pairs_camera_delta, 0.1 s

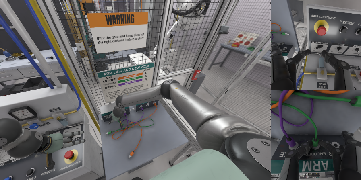R -153 227 824, -21 40 89, -88 32 -35, 10, tips 0 -16 144, 23 78 145, 0 12 146, -23 78 145. L -383 288 516, -13 49 86, -93 25 -28, 30, tips 0 25 145, 23 -101 131, 0 -23 147, -23 -99 132. Base. Head -22 42. Camera 1640, 0 -74 -67

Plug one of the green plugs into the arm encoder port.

R: position x=-3 y=-7 z=+5 rotation rx=+0.6 ry=-0.1 rz=+0.4 grip=-10 thumb thumb_x=+0 thumb_y=+26 thumb_z=-14 index index_x=+0 index_y=-1 index_z=+0 middle middle_x=+0 middle_y=-39 middle_z=-25 ring ring_x=+0 ring_y=-1 ring_z=+0 | L: position x=+0 y=+0 z=+1 rotation rx=-0.1 ry=+0.0 rz=+0.0 thumb thumb_x=+0 thumb_y=+0 thumb_z=+0 index index_x=+0 index_y=-2 index_z=-2 middle middle_x=+0 middle_y=+0 middle_z=-1 ring ring_x=+0 ring_y=-4 ring_z=-4 | base forward=+0 left=+0 turn_left=+0.0 | head pan=+0.1 tilt=+0.0
